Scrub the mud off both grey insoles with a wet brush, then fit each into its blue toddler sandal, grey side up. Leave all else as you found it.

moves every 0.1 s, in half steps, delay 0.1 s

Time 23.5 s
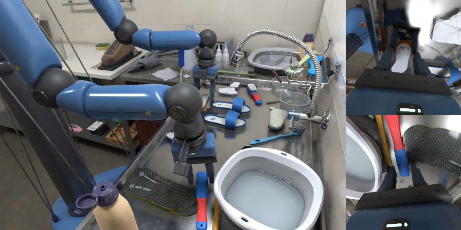C533 R507612345513599503401512512041e424553370 L522617458491598482590500457056e449548480

R461432525
R459440531
R467456527
R476472519
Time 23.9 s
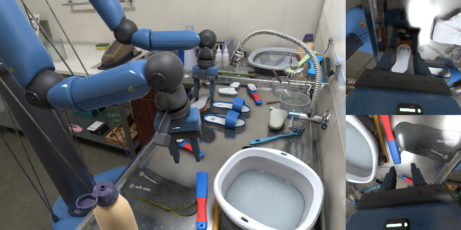C533 R499597351513599502402513512041e417554373 L522618458491598482590500457056e449548480

R488486508
hold
R500500500
hold
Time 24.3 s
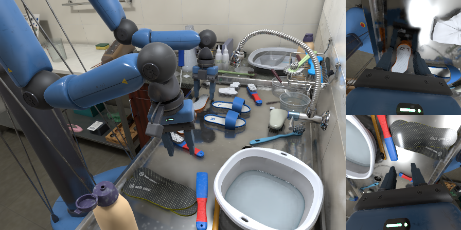C533 R497594352513599503401512512041e415555374 L522618458491598482590500457056e449548480

L500500500500500500496
hold
hold
hold
